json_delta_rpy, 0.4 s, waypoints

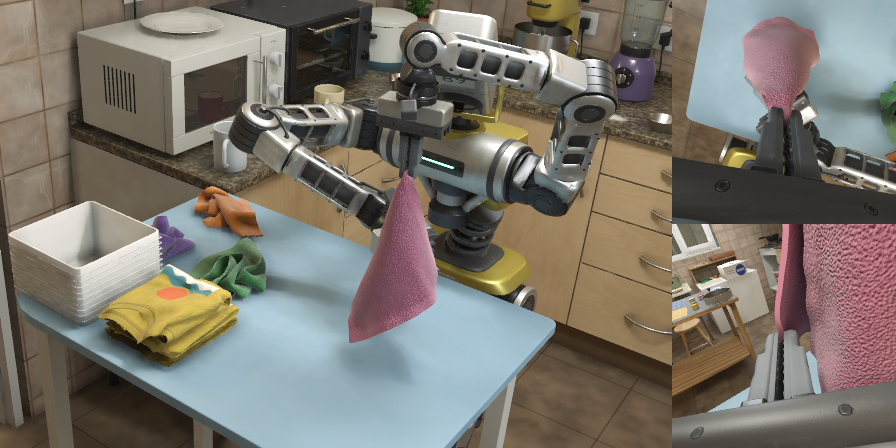R 363 150 163, 47 88 -8, 88 -47 0, 3. L 400 108 351, 0 0 -100, 20 -98 0, 4. Base. Camera 1507 774 906, -72 -52 -46, -61 79 6

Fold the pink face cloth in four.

{"right": {"position": {"x": 0.0, "y": 0.0, "z": 2.0}, "rotation": {"roll": -0.8, "pitch": 1.2, "yaw": -1.0}, "grip": 0.05}, "left": {"position": {"x": 1.6, "y": 1.2, "z": 0.0}, "rotation": {"roll": 0.0, "pitch": 0.0, "yaw": 2.5}, "grip": 0.00}, "base": {"forward": 0.1, "left": 0.0, "turn_left": 0.0}}
